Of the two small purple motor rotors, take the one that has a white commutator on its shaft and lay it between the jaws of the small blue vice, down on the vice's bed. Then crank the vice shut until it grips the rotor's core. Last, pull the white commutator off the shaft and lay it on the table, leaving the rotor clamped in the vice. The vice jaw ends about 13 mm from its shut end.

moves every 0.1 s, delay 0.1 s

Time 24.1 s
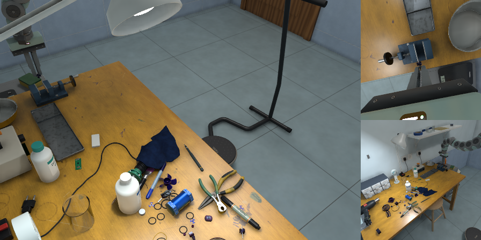C542 R365668502500600500419500442007e415590523

hold
R497508496
R494518493
R495525495
R499528498
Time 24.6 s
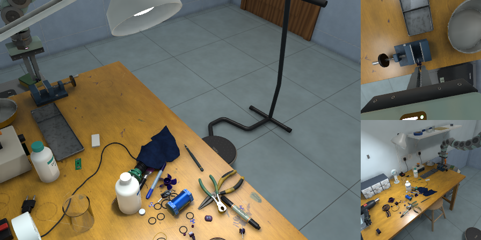C542 R364673500500600500419500442007e413590524

R501526500
R499520499
R499512497
R499504495
R499501496
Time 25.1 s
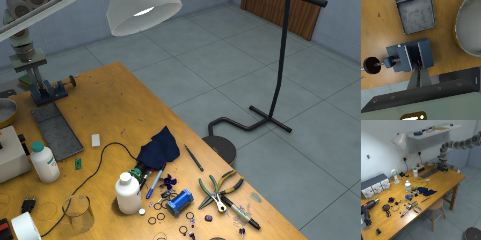C542 R363683499500600500419500442007e408593526

hold
hold
hold
R501501501500500500515
hold
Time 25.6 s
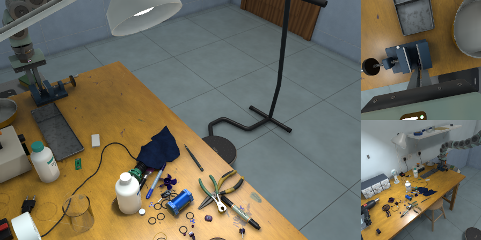C542 R363683498500600500419500442007e408592526

hold
hold
hold
hold
R500498500
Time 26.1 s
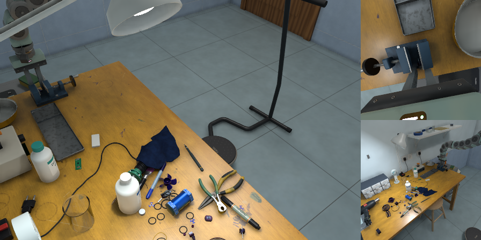C542 R363684499500600500419500442022e408593526

R498489503
R496480505500501501500
R498477507498505503500
R505481508496510504500
R510487509495514506500
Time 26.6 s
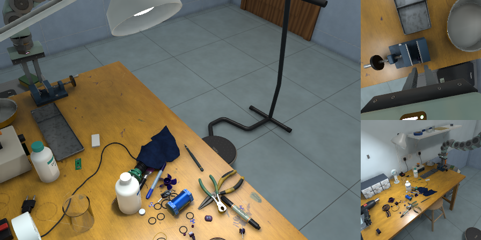C542 R363675501496600496415495448022e416594526

R511491508494515507500
R513494507493516507500
R512494507493516506500e539505499
R512494507493516506500
R511494507492516506500
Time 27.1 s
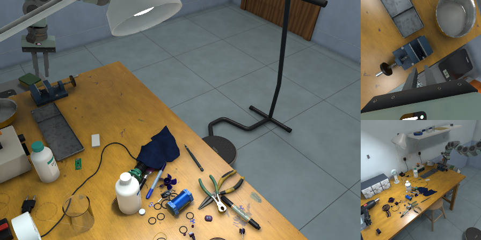C542 R369671505484598487406481473022e432598526

R511494507491516506500
R511494506491516505500
R512493506490515505500
R512494506490515505500
R512495506490515505500
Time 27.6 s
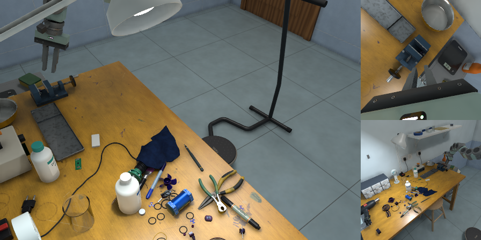C542 R375667509470593477405470504022e451598527

R513497504489514504500
R513498503488514504500
R514500502488515504500e532499504
R515501500488514503500e532504508
R516502500488513503500e532508511
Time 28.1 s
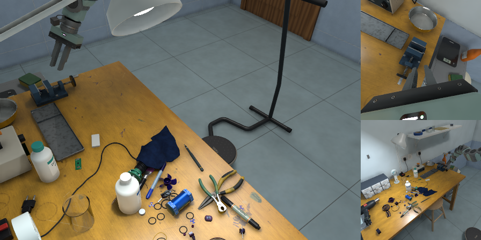C542 R383667511456584467413469538022e470597530

R514501500487513503500e531509513
R516502500486513503500e532509514
R515501500486513503500e531509514
R517503499486512502500e530507512
R515502499485511502500
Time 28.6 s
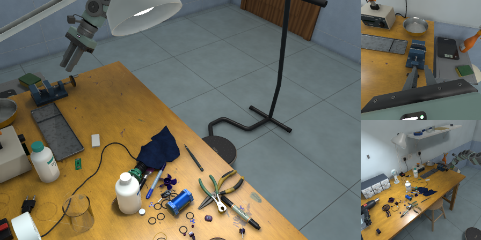C542 R391667511444572460426478564022e486601536

R516502499485511501500
R515501500485511501500
R514502499485510501500
R510506499487508501500
R506510497491505501500
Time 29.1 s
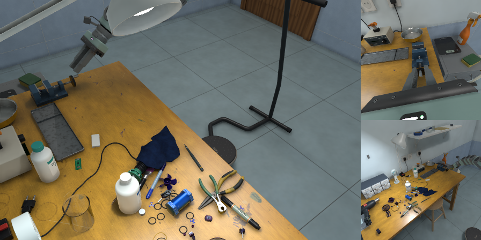C542 R398668511435560454439495579022e497604540

R501513497495503500500
R498513498
R497508498
hold
hold
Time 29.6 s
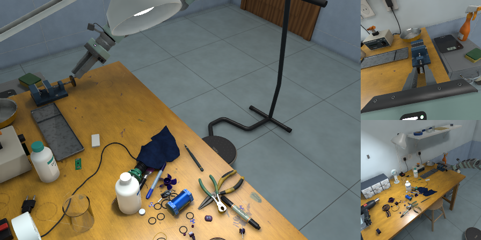C542 R398674510433557452442500582022e499611544

R500500499
hold
hold
R500500500500500500497
R500500500500500500496
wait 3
R500500500500500500497
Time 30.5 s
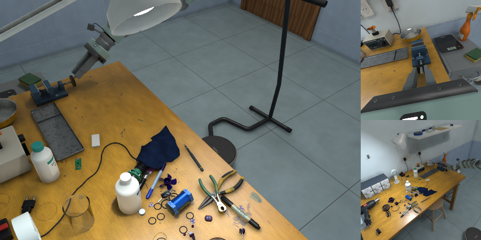C542 R398674510433557452442500581018e499611544

hold
R500500500500500500497
hold
R501500499500500500497
hold
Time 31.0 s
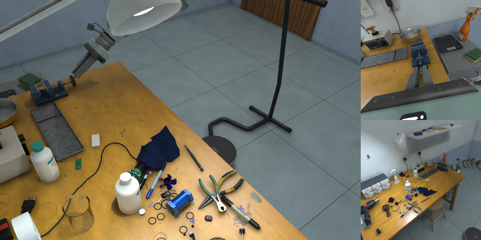C542 R398674510433557453442500582012e499611544

hold
R500500500
R497503504
R494506508
R492511510
R494514507501500500496
R498517502501500500509
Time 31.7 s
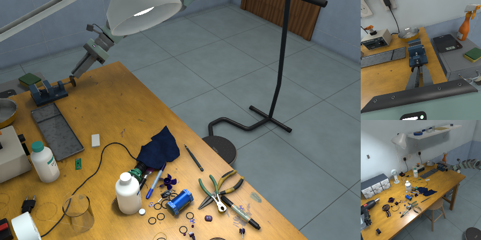C542 R396677513433557452442500581012e497615548

R502519497
R506518491500500499509
R510515485
R512505482
R514497480499498499509
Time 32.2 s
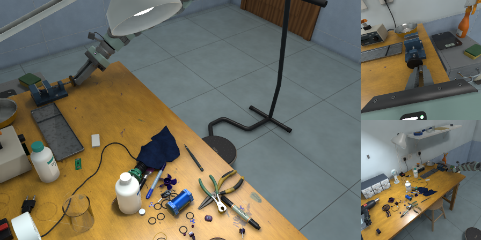C542 R396684512432557454443498582015e496618549

R515489478
R515484477498498499509
R504499490499500500500 B500500500
R504503490499500500509
R505502489498498499497
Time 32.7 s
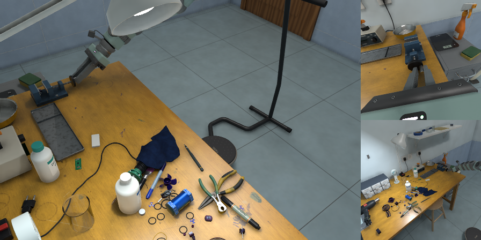C542 R396682512430557457445496584022e498615545

R504498491498498499497
hold
R504500491
R504500492
R503500493499499499496
